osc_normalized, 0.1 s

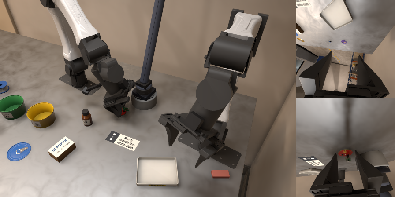R 100 -40 14, -20 46 -87, -92 -40 0, 53. L 240 289 170, 56 -18 -81, 16 98 -11, 75. Camera 561 405 641, -61 -42 -67, -56 83 0

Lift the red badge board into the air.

[0.000, 0.002, 0.000, 0.000, 0.000, 0.000, 0.23, 0.000, 0.000, 0.000, 0.000, 0.000, 0.000, -1.00]
